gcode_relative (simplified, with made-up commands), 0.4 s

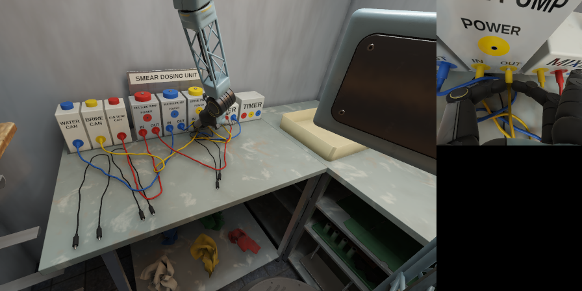R 789 -186 847, 61 -30 -73, -31 -94 13, 8, tips 0 -17 157, 30 122 159, 0 14 160, -30 125 156. Camera 119 391 1332, 59 -58 -56, -67 -74 7

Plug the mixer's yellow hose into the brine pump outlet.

G91 G1 X-4.1 Y1.7 Z-1.7 A-5.8 B-6.4 C2.4 S14.4
M100 (index) 0.0 1.4 -0.7
M100 (middle) 0.0 -0.5 1.1
